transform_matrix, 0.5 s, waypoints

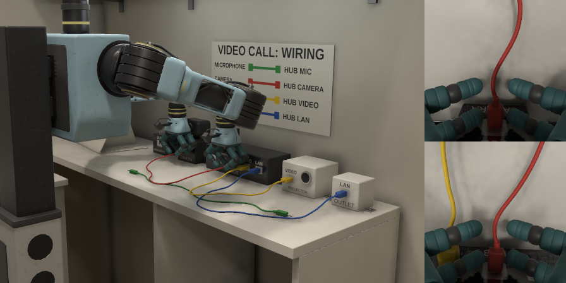R 509 -20 884, 0 0 -100, -7 100 0, 22, tips 19 -20 109, 19 18 108, -19 19 109, -19 -19 108. L 514 216 884, 0 0 -100, -2 100 0, 23, tips 19 19 109, 19 -20 109, -19 -20 109, -19 20 109. Base. Camera -564 -1172 1297, 65 73 -20, 75 -66 0
right matrix: -0.998 -0.068 0.004 0.509 -0.068 0.998 -0.003 -0.020 -0.004 -0.003 -1.000 0.884; gripper: 0.022; thumb: 0.019 -0.020 0.109; index: 0.019 0.018 0.108; middle: -0.019 0.019 0.109; ring: -0.019 -0.019 0.108
left matrix: -1.000 -0.025 0.003 0.514 -0.025 1.000 -0.003 0.216 -0.003 -0.004 -1.000 0.884; gripper: 0.023; thumb: 0.019 0.019 0.109; index: 0.019 -0.020 0.109; middle: -0.019 -0.020 0.109; ring: -0.019 0.020 0.109
base: 0.000 0.000 0.000

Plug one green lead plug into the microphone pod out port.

right matrix: -0.998 -0.059 0.009 0.501 -0.059 0.998 0.003 -0.021 -0.009 0.003 -1.000 0.903; gripper: 0.027; thumb: 0.019 -0.023 0.110; index: 0.019 0.023 0.110; middle: -0.019 0.023 0.110; ring: -0.019 -0.023 0.110
left matrix: -0.999 -0.037 0.006 0.505 -0.037 0.999 -0.006 0.216 -0.006 -0.007 -1.000 0.904; gripper: 0.029; thumb: 0.019 0.024 0.109; index: 0.019 -0.023 0.110; middle: -0.019 -0.023 0.109; ring: -0.019 0.024 0.110
